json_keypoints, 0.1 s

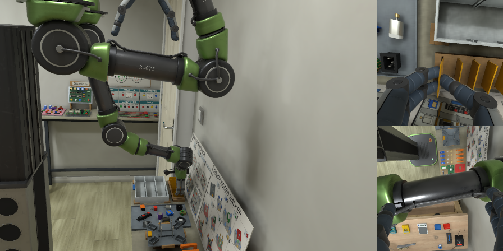R 274 -202 1619, 0 0 -100, 100 0 0, 126, tips 0 -75 146, 12 74 147, -12 74 147. L 495 334 852, 0 0 -100, 0 100 0, 0, tips 0 6 144, 12 -7 146, -12 -6 146. Base. Camera 235 -981 1625, 20 93 -30, 98 -18 8
{"right": {"points": [274.7, -202.4, 1738.7, 201.3, -202.5, 1618.8, 347.4, -202.5, 1618.5], "thumb": [0.0, -74.8, 145.6], "index": [11.5, 73.6, 146.7], "middle": [-11.5, 73.6, 146.7]}, "left": {"points": [494.9, 333.3, 972.2, 494.8, 343.9, 852.3, 494.8, 323.9, 852.2], "thumb": [0.0, 6.2, 144.1], "index": [11.5, -6.6, 146.1], "middle": [-11.5, -6.5, 146.0]}, "base": [0.0, 0.0, 0.000]}

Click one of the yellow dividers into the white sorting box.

{"right": {"points": [274.1, -202.5, 1738.7, 200.9, -202.6, 1618.8, 347.0, -202.6, 1618.6]}, "left": {"points": [465.7, 340.4, 997.6, 468.0, 349.2, 877.5, 468.0, 329.2, 877.7], "thumb": [0.0, -15.4, 130.6], "index": [11.5, 12.2, 136.2], "middle": [-11.5, 12.3, 136.2]}, "base": [0.1, -0.1, 0.000]}
